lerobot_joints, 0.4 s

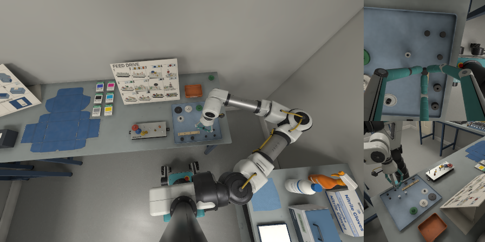R joints 99 60 -96 125 -90 87 92, 389 -190 877, 0 0 -100, -89 46 0, 10, tips 0 -11 199, 11 6 199, -10 5 199. Torso joints 291. Base. Camera 105 -17 1790, 36 -4 -93, -12 -99 -1
{"j1.pos": 99.0, "j2.pos": 60.1, "j3.pos": -96.3, "j4.pos": 124.8, "j5.pos": -90.2, "j6.pos": 86.7, "j7.pos": 91.7, "grip.pos": 6, "thumb_x.pos": 0.0, "thumb_y.pos": -10.8, "thumb_z.pos": 199.2, "index_x.pos": 10.6, "index_y.pos": 5.9, "index_z.pos": 199.1, "middle_x.pos": -10.3, "middle_y.pos": 5.5, "middle_z.pos": 199.3, "t1.pos": 291.3, "forward.pos": 0.0, "left.pos": 0.0, "turn_left.pos": 0.0}

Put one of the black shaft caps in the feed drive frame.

{"j1.pos": 101.2, "j2.pos": 41.2, "j3.pos": -93.9, "j4.pos": 119.0, "j5.pos": -85.8, "j6.pos": 88.3, "j7.pos": 104.7, "grip.pos": 0, "thumb_x.pos": 0.0, "thumb_y.pos": -4.0, "thumb_z.pos": 197.0, "index_x.pos": 0.7, "index_y.pos": 0.8, "index_z.pos": 195.1, "middle_x.pos": -0.2, "middle_y.pos": 0.4, "middle_z.pos": 195.3, "t1.pos": 291.8, "forward.pos": -0.1, "left.pos": -0.1, "turn_left.pos": 0.0}
